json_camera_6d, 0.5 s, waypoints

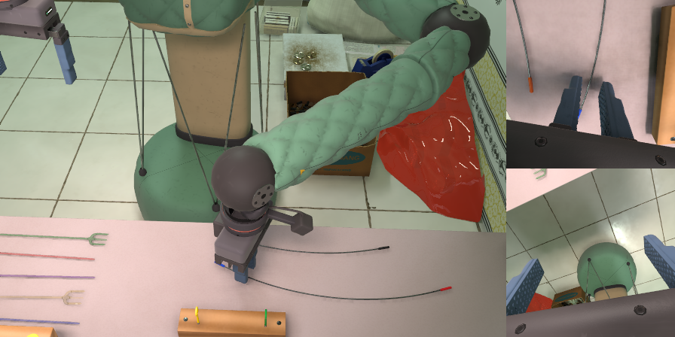R -343 -154 834, 0 71 70, -98 -15 14, 110. L -13 161 859, 0 71 70, -40 64 -65, 20. Camera 742, 0 -71 -70
{"right": {"position": [-0.343, -0.154, 0.834], "rotation": [-0.205, 0.689, -0.695, -0.979, -0.146, 0.145], "gripper": 0.110}, "left": {"position": [-0.013, 0.161, 0.859], "rotation": [0.915, 0.286, -0.285, -0.404, 0.643, -0.651], "gripper": 0.020}}

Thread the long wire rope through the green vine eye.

{"right": {"position": [-0.343, -0.154, 0.834], "rotation": [-0.206, 0.688, -0.696, -0.979, -0.146, 0.146], "gripper": 0.110}, "left": {"position": [-0.001, 0.171, 0.862], "rotation": [0.907, 0.297, -0.300, -0.422, 0.640, -0.642], "gripper": 0.020}}
